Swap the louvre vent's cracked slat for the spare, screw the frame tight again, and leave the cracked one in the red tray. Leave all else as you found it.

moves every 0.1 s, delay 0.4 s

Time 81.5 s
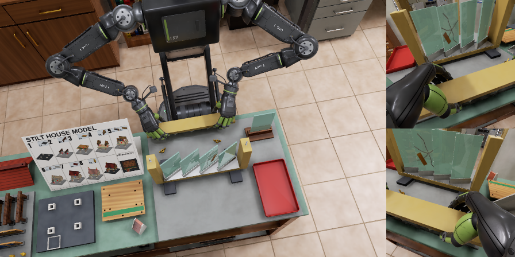C564 R450817406550586503517494402051t514513625i522579625m504579625r487578622l473579609e355744445 L505816416451586486483507598051t515487625i521421625m504421625r488421621l472420609e594749459

R500503501l500496500 L501504501
L501502502501500499500
hold
R501499500
Lt503460488i499522495m500513497r500505500
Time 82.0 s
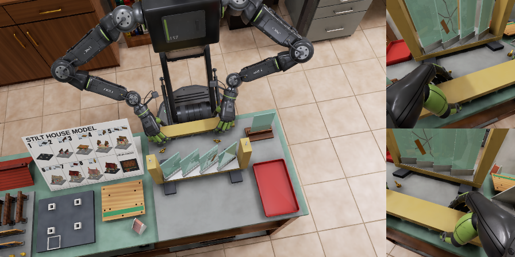C564 R450824406550586503517494402051t515513625i522579625m504579625r487578622l472579609e356748445 L505824416451586486484507598051t516487625i521421625m504421625r488421621l472420609e592752460

Lt501486498i500508499m500504499r500502500l500501500
Lt500501500i500499500m500499500r500499500l500499500
L501501501t500503500i500497500m500497500r500497500l500497500
Rl501496500 Lt500504500i500495500m500495500r500495500l500494500
L501499501500500500500t500514499i500486500m500486500r500486500l500490499
Lt499509500i500488500m500489500r500491500
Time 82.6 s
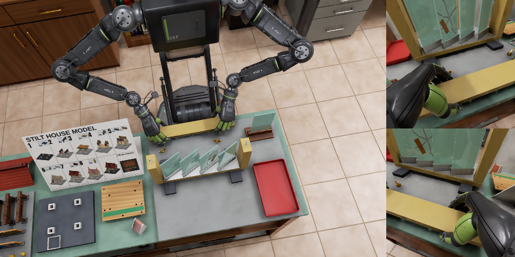C564 R450825406551586503517494402051t515513625i522579625m504579625r488578622l472579609e356748445 L505824416451586486484507599054t516488624i521419625m504419625r488420622l473420609e592752460

Lt499504500i500497500m500497500r500496500l501496499
L500498501t499498500
L500494501e500496497
L500488501e502493497
L501479500t500499500i500501500e503489498
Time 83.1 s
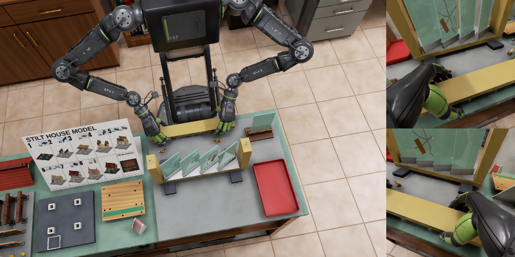C564 R450825406551586503517494402051t516513625i522579625m504579625r488578622l472579609e356748445 L505824416451586487484506599078t515500624i521406626m504407626r487408622l473408608e592752460

L501471501l499501501e506484499
L500464501e507481499
L500464501l499500500e506481499
L500477501l500499500e504488500
Rt504551480i498472493r500493498l502496500 Le501495499
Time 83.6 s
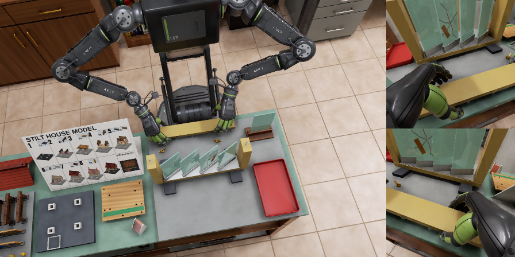C564 R450825406551586503516494402051t516513625i522579625m504579625r488578622l472578609e356748445 L505815416451586486484506598073t515497624i521410626m504409626r488409622l473408608e594747459

L500499501
hold
hold
Lt500501500i500498500m500499500r500501500
Lt500506500i501493500m501495500r500516497l501508502
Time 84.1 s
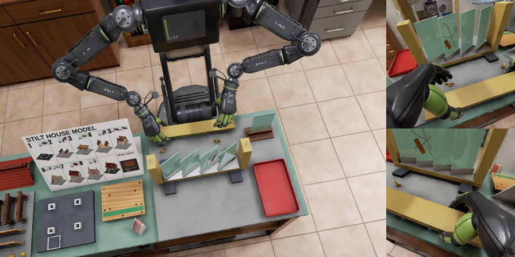C564 R450825406551586503516494402051t516513625i520579625m504579625r487577621l473578609e356748445 L505806416452586487484506599072t515497624i521410626m504409626r488409622l473408608e596742458

Rt503551480r501493499l501498500 Lt500512500i502488500m502490500r501538482l504533499
Lt500513499i502488499m502487500r502546458l507551479
Li501493498m502490499r502530450l505541455
Lr501511470l502517457
Lm500498500l499500475
Lt500501500r500500498l500499494
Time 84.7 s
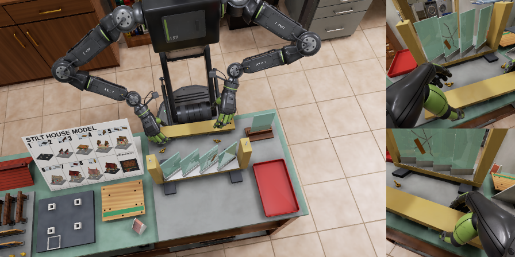C564 R450825406551586503516494402051t516513624i520579625m503579625r487577621l473578609e356748445 L505806416451586487484506599086t515504625i522401626m505404626r488430616l474422611e596742458

Rt502551480 L500496499t500496501i500508501m500507500r500500496l501499497
L501480490504498499500t500488501i500517501m500512500
L503463480508496498500t500487501m500512500
L503456477510495497500t500489500i500513500m500512500e495456480
L502456477510495496500i500513500m500512500
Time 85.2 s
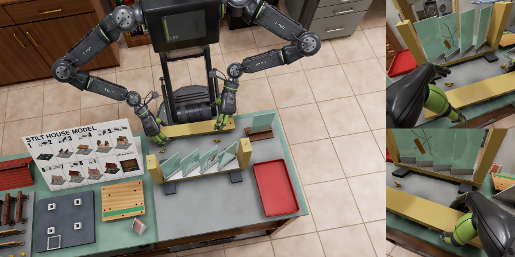C564 R450825406551586503516494401051t516513624i520579625m503579625r487577621l473578609e356748445 L505806416451586487484506599096t515512623i523395624m506394625r490460569l479461562e596741458

L502456477510495496500i500513500m500512500
L502458477510495496500t500497498i500512500m500512500
Rt501551480 L501462476508495496500t500489500i500512500m500512500
L499467476506495496500t500487500i500511500m500512500e482471485
L496474474504493495500t500488500i500504500m500512500
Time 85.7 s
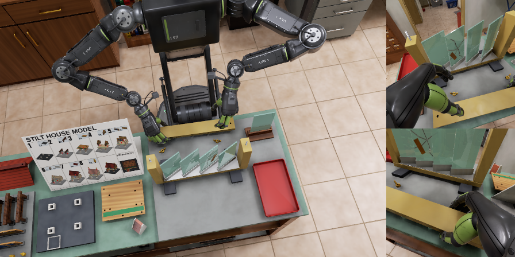C564 R450825406551586503516494401051t516513624i520579625m503579625r487577621l473578609e356748445 L506786405457590497476492597064t515496625i523420625m506415625r490460567l479461560e593721449

L493480472502492494500t500489500i500504500m500505500
L491486471500492494500t500489500m500505500
L489491470498492493500t500489500
L489493470496491493500t501490498i500506499m500508498r500500498l500500499
L488494469496491493500t500497500i501500500m500501500r500500499l500501500e465492479
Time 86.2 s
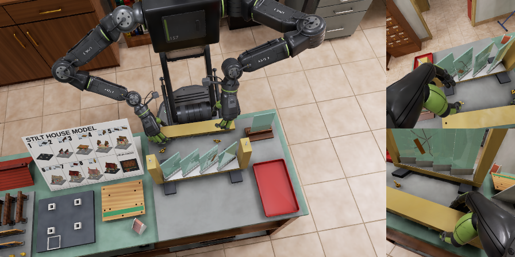C564 R450825406551586503516494401051t515513624i520579625m503579625r487577621l473578609e356748445 L506769391464593503465483592033t515482624i523434625m506434626r490460567l479461560e583707440

L488495469496491493500t501489497i499505499m500504498r500500499l500500499e463491481
L489496471497492493500t500501501i500497501m500497501r500500501l500500501e464496483
L492499477497493494500
L495503484497495496500
Rt500551480m502485496l500497500 L498509492498497498500
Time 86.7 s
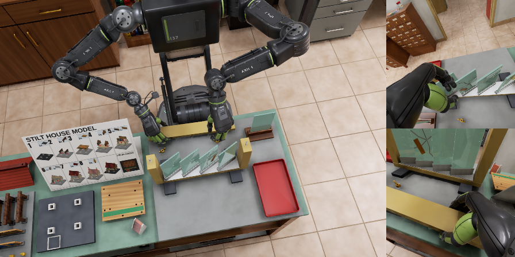C564 R450825406551586503516494401051t515513624i520579625m503579625r487577621l473578609e356748445 L500765373477597495449492585015t515469624i524439625m506439625r490460566l479461559e565702429

L500511498l501500500
L501507501
L501502501500500500500
hold
Ri501473494 Lr500500499
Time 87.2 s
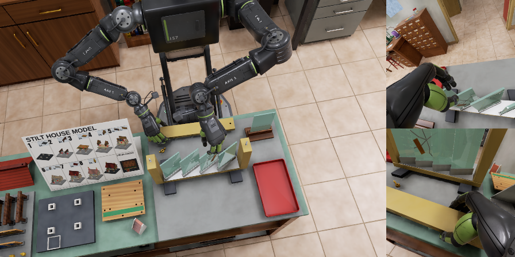C564 R450825406551586503516494401051t515513624i520579625m504579625r487577621l472578609e356748445 L497768363486598490440500580017t515469624i524437626m506437625r490460567l478461560e555704424

L501500502
L501508502
L502516502500499500500
L501516502
L501513502500500500500
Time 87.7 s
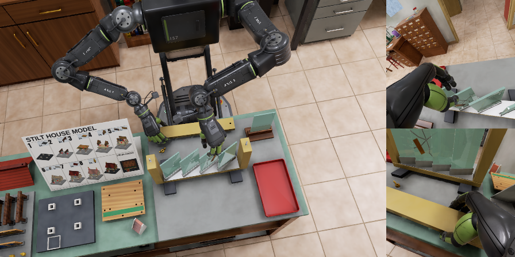C564 R450825406551586503515494401051t515513624i521579625m505579625r487577621l472578609e356748445 L497769363486598489440500580018t515470624i524437626m506437626r490460566l479461560e555705424

L501512502e496504498
L501511501
L501506501
hold
L501499502
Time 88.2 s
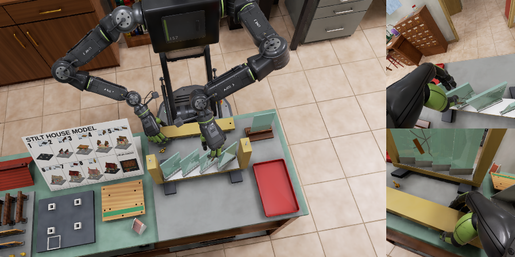C564 R450825406551586502515494401051t515513624i521579625m505579625r487577621l472578609e356748445 L497778364486599490440500580018t515470624i524437626m506437626r490460566l479461560e555709423

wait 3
Lt500495500i500506500m500505500
hold
Lt500495500i500507500m500506500
Lt500495500i500507500m500506500
Lt500495500i500507500m500506500
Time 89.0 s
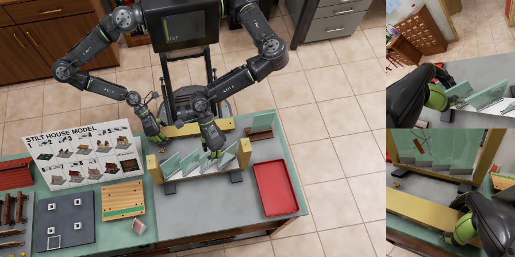C564 R450825406551586502515494401051t515513624i521579625m505579625r487577621l472578609e356748445 L497779364486598490440500580017t515469624i524437626m506437626r490460566l479461560e554710423

Rt500551480m500485497l502496500 Lt500495500m500506500
Lt500495498i499504498m500502498l500500499
L501498501t501488495i498506497m499504497r500499498l500500498
L501497501t502482492i498509496m499507495r500500497l500500497
L501494501i498509496r500500497
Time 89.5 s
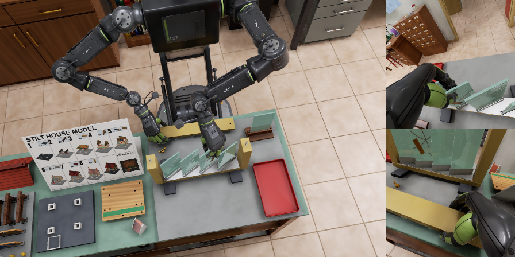C564 R450825406551586502515494401051t515513624i521579625m505579625r487577621l472578609e356748445 L497779364486598490440500580002t515463625i524446627m506446626r490460566l479461560e554710423

L501488501t502483494i497510496m500508496r500500497l501499497
L500482501r500500497
L500476501r500500497l501499498
L501471502r500500497l500500498
L502476502
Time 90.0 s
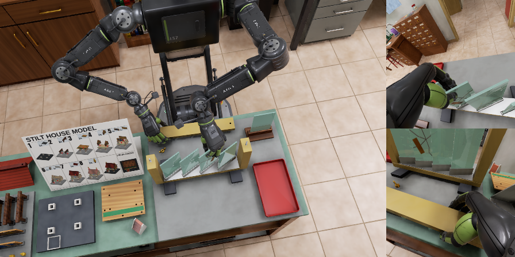C564 R450825406551586502515494401051t515513624i521579625m504579625r487577621l473578609e356748445 L497778364486599490440500580000t515462624i524447626m506447625r490460563l479461557e555709423

L501487501r500499497l500500498
hold
hold
Lr500499499l500499499
hold
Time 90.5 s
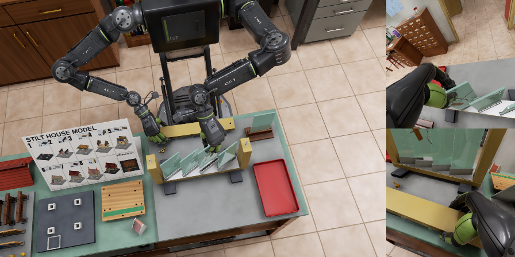C564 R450825406551586502515494401051t515513624i521579625m504579625r487577621l473578609e356748445 L497767364486598490440500580000t515462624i523447626m507447625r490460559l479460553e556704424

hold
Rm500485496l500497500 L502498502r500498499l500499499
hold
L502498501
hold
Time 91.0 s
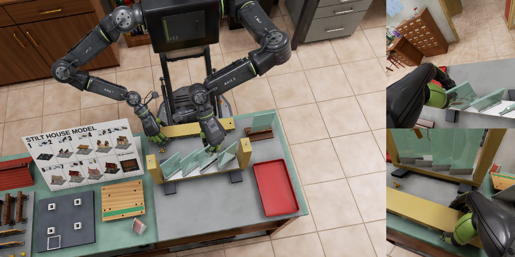C564 R450825406551586502515494401051t515513624i521579625m504579625r487577621l473578609e356748445 L497767364486598490440500580000t515462624i523447626m507447625r490459557l478459552e556704424

hold
L501476501e499486503
L500453501e498475506
L500443502e498473508
L501446502e498476508
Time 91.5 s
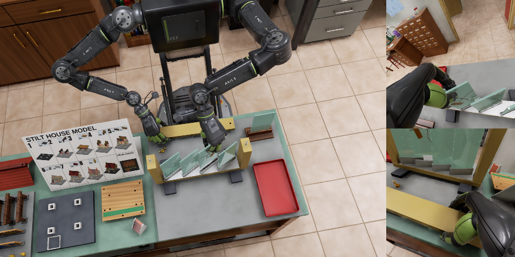C564 R450825406551586502515494401051t515513624i521579625m504579625r487577621l472578609e356748445 L497767364486598490440500580000t515462624i523447626m507447625r490457556l478458551e556704424

L501446501e497477508
L502448500500502500500e497479508
L507458499501509499500
L514468498502518499500
L521480497503527498500
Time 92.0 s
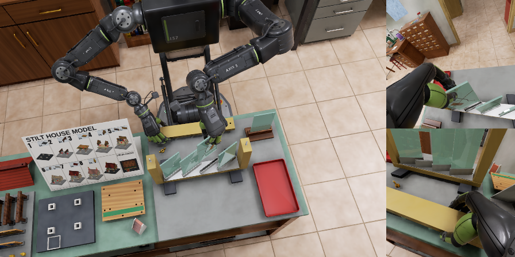C564 R450824406551586502515494401051t515513624i521579625m504579625r487577621l472578609e356748445 L497742363486598490440500580000t515462624i523447626m507447625r490457556l478458551e555690429

L526489496503533497500
L527494495503537497500
L527494495503538497500e522515506
L527494495504538497500e513512503
Rt499551480l502496500 L526493496504537497500
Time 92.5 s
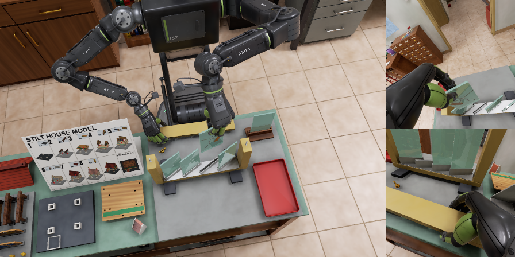C564 R450825406551586502515494401051t515513624i521579625m504579625r487577621l472578609e356748445 L503725362487599498468498595000t515462624i523447626m507446625r490457556l478458551e565689434

L526494496503537497500
L526495496503538496500
L525497497503538495500
L524500498502537494500
L523503499500537492500
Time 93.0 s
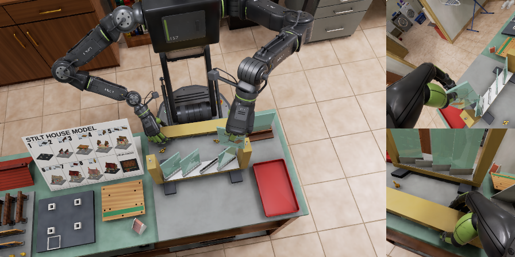C564 R450824406551586502515494401051t514513624i521579625m504579625r487577621l473578609e356748445 L518723359496599512536490593000t515462624i523447626m507446625r490457556l478458551e571697434

L523506500499537491500i499509497
L523509502497536489500
L523512503495536488500
L524514503495536487500
L524515503495536487500
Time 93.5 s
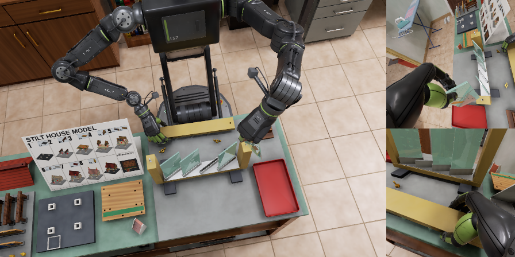C564 R450824406551586502515494401051t514513624i521579625m504579625r487578621l473578609e356748445 L532723357516598512586480547000t515462624i523447626m507446625r490457556l478458551e558698427

L524515503494536487500e511503503
L525515504494535487500t503482493i497507497
Rt500551480r502493499l500496501 L525515504494535488500
L525516503495535488500
L524518502495534488500
